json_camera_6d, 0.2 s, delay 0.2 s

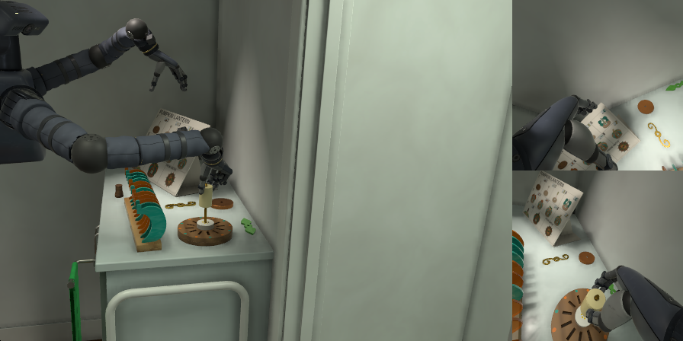R -152 54 1509, -32 85 41, 46 -24 85, 33, tips 16 23 124, 24 71 125, 6 71 125, -10 43 56, -22 42 51. L -310 -291 1741, -5 96 28, -88 9 -46, 96, tips 15 12 123, 21 -106 124, 4 -106 125, -13 -107 122, -28 -104 102. Base. Camera 1592, 5 -96 -28
{"right": {"position": [-0.152, 0.054, 1.509], "rotation": [-0.827, -0.463, 0.318, 0.463, -0.240, 0.853], "gripper": 0.033, "thumb": [0.016, 0.023, 0.124], "index": [0.024, 0.071, 0.125], "middle": [0.006, 0.071, 0.125], "ring": [-0.010, 0.043, 0.056], "little": [-0.022, 0.042, 0.051]}, "left": {"position": [-0.310, -0.291, 1.741], "rotation": [0.465, 0.274, -0.842, -0.884, 0.090, -0.459], "gripper": 0.096, "thumb": [0.015, 0.012, 0.123], "index": [0.021, -0.106, 0.124], "middle": [0.004, -0.106, 0.125], "ring": [-0.013, -0.107, 0.122], "little": [-0.028, -0.104, 0.102]}, "base": [0.000, 0.000, 0.000]}

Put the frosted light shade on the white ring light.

{"right": {"position": [-0.155, 0.095, 1.521], "rotation": [-0.827, -0.463, 0.318, 0.463, -0.240, 0.854], "gripper": 0.018, "thumb": [0.017, 0.036, 0.121], "index": [0.023, 0.064, 0.123], "middle": [0.006, 0.065, 0.123], "ring": [-0.010, 0.043, 0.056], "little": [-0.022, 0.042, 0.051]}, "left": {"position": [-0.310, -0.291, 1.741], "rotation": [0.466, 0.274, -0.841, -0.884, 0.091, -0.459], "gripper": 0.096, "thumb": [0.015, 0.012, 0.123], "index": [0.021, -0.106, 0.124], "middle": [0.004, -0.106, 0.125], "ring": [-0.013, -0.107, 0.122], "little": [-0.028, -0.104, 0.102]}, "base": [0.000, 0.000, 0.000]}
